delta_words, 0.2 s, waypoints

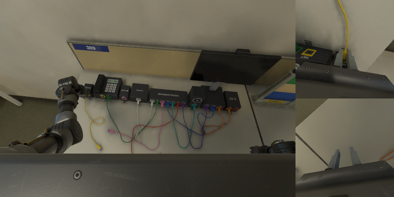R 530 754 81, -1 100 0, -91 -1 42, 30. L -416 789 464, 2 98 17, -99 0 11, 13. Base. Head 0 60. Camera 830, 0 86 50, 100 0 0

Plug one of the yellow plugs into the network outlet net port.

R right 1 away 1 tipaway 0 L right 2 away 18 tipaway 0 close 13 B500500500 E500499
